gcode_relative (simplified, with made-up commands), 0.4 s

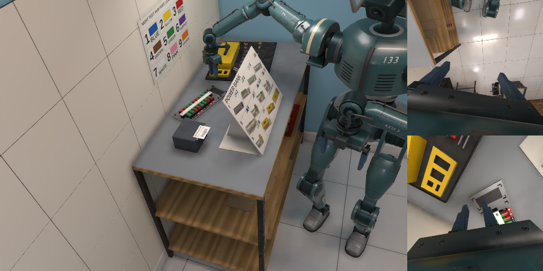R 107 -738 90, 0 -1 -100, 30 95 -1, 30. L 411 67 224, 0 0 -100, 0 100 0, 110. Base. Camera 1173 303 1044, -49 -55 -68, -66 74 -13

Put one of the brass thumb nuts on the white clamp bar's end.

T1 G91 G1 X-112.4 Y-17.2 Z-0.2 A0.0 B-0.2 C-20.0 S29.9
